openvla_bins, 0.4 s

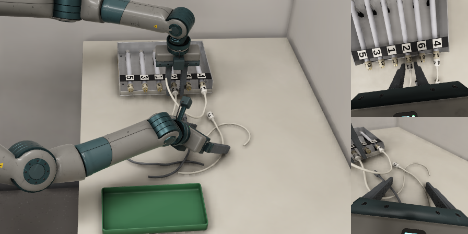R 97 62 1615, 51 12 85, 73 47 -50, 116. L -2 -82 1743, -6 70 71, 99 -3 11, 30. Camera 1102, 5 -76 -65

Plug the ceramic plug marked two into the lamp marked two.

113 118 94 128 128 128 231 128 94 96 130 132 123 60
